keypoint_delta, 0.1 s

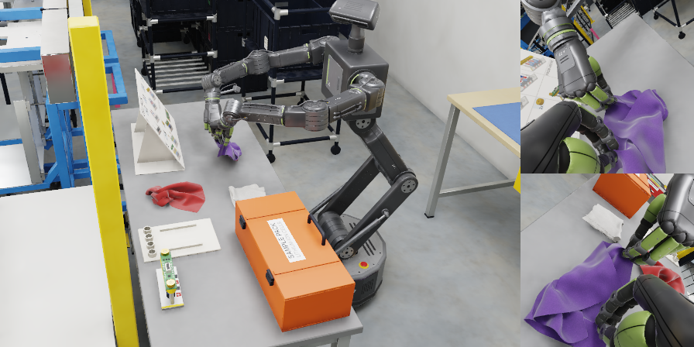R -136 1184 2055, -1 100 0, 15 1 -99, 0, tips 17 47 121, 23 54 124, 7 53 124, -10 43 56, -22 42 51. L -99 1144 1933, 0 100 1, 45 0 -89, 0, tips 15 -45 123, 23 -56 125, 6 -55 125, -10 -43 56, -22 -42 51. Base. Camera 1257, 2 55 83, 100 -3 0

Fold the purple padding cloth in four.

R497485511501501501501501501t501513494i498491496m499492496r500500499l501499500 L499498503500499501500499501t502484493i499509497m499509496r499500500l501501501 B500500500
